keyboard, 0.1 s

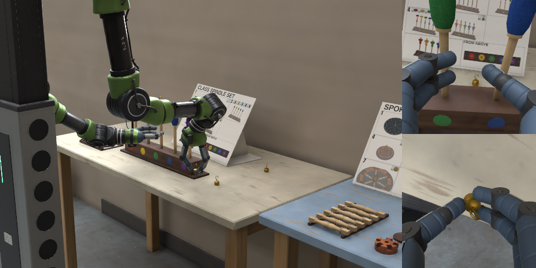R -23 649 1914, 3 100 -1, 95 -3 -30, 7, tips 0 -12 144, 12 12 146, -12 12 146. L -178 596 2209, 76 5 65, 65 1 -76, 27, tips 0 23 145, 12 -22 146, -12 -22 147. Base. Camera 740, 0 26 96, 100 0 0

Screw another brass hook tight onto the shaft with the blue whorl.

R> a9 r15 w16 x7 L> d4 r2 s6 e3 l1
